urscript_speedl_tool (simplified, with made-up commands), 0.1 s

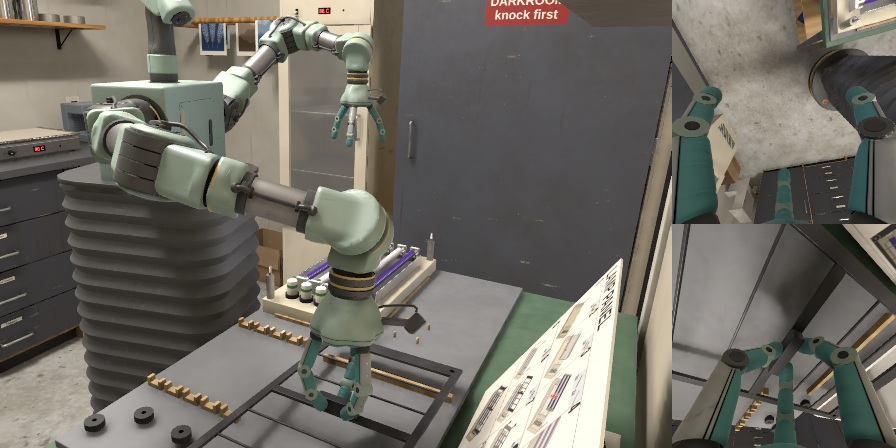R 13 437 595, -7 99 -13, -47 -15 -87, 22, tips 0 -9 146, 19 14 148, -19 14 148. L 60 218 1496, 0 100 0, -23 0 -97, 142, tips 0 82 147, 71 -41 147, -71 -41 147. Base. Camera 1359, 1 30 95, 100 -2 0

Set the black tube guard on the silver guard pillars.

right: speedl(in_tool([-0.031, -0.054, -0.213, 0.00, 0.00, 0.00]), a=5)
right: rq_move(243)
right: set_thumb([0.000, 0.000, 0.000])
right: set_index([0.000, 0.000, 0.000])
right: set_middle([0.000, 0.000, 0.000])
left: speedl(in_tool([0.000, 0.000, 0.000, 0.00, 0.00, 0.00]), a=5)
left: rq_move(0)
left: set_thumb([0.000, 0.000, 0.000])
left: set_index([0.000, 0.000, 0.000])
left: set_middle([0.000, 0.000, 0.000])
set_base([0.000, 0.000, 0.00])
